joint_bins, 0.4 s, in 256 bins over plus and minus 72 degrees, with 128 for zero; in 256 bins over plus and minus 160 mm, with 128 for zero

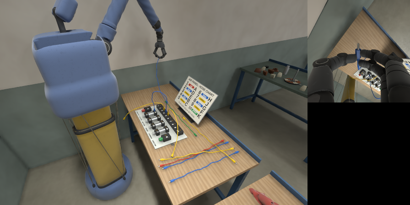R joints -9 147 -78 114 3 31 -106, 189 -882 1283, 0 -1 -100, -89 -46 1, 5, tips 0 -16 159, 15 12 160, -15 10 161. Torso joints 923. Base. Camera -1199 88 1847, 70 -44 -57, -55 -84 -2

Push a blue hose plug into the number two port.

149 130 133 128 101 132 126 0 128 128 128 128 128 128 128 128 128 127 128 128 128
